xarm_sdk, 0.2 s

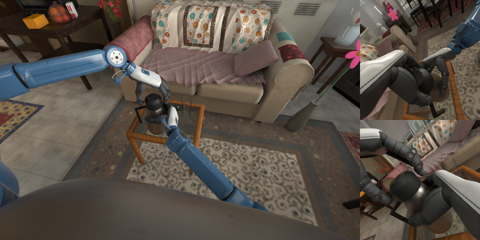R 671 289 145, 32 90 -30, 94 -34 -1, 111, tips 21 4 176, 30 131 178, 6 141 178, -18 142 173, -39 136 151. L 666 283 234, -1 1 -100, -41 91 1, 108, tips 21 -2 177, 30 -131 178, 5 -131 178, -18 -132 173, -39 -135 152. Camera 131 20 764, 63 14 -76, 22 -98 0
right.set_servo_cartesian([670.7, 289.2, 145.5, -178.7, -72.2, 68.7])
right.set_gripper_position(692)
right.move_thumb(21.4, 3.7, 176.3)
right.move_index(30.1, 130.7, 178.2)
right.move_middle(5.8, 141.1, 177.8)
right.move_ring(-17.8, 142.4, 173.1)
right.move_little(-38.6, 136.3, 151.3)
left.set_servo_cartesian([665.7, 282.7, 233.6, 179.2, -0.1, -155.6])
left.set_gripper_position(675)
left.move_thumb(21.4, -1.6, 176.5)
left.move_index(29.5, -131.2, 178.4)
left.move_middle(5.3, -131.0, 177.8)
left.move_ring(-17.9, -131.9, 172.5)
left.move_little(-39.4, -135.3, 151.8)

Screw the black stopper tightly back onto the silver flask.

right.set_servo_cartesian([671.1, 289.9, 144.7, -178.8, -72.4, 68.8])
right.set_gripper_position(598)
right.move_thumb(20.0, 40.5, 174.3)
right.move_index(28.5, 111.7, 179.1)
right.move_middle(5.5, 130.1, 177.9)
right.move_ring(-17.3, 137.5, 174.0)
right.move_little(-37.4, 135.3, 152.4)
left.set_servo_cartesian([666.0, 282.2, 233.7, 179.9, 0.3, -141.1])
left.set_gripper_position(677)
left.move_thumb(21.4, -1.0, 176.6)
left.move_index(29.5, -131.3, 178.4)
left.move_middle(5.3, -131.2, 177.8)
left.move_ring(-17.9, -132.1, 172.5)
left.move_little(-39.1, -133.7, 152.5)
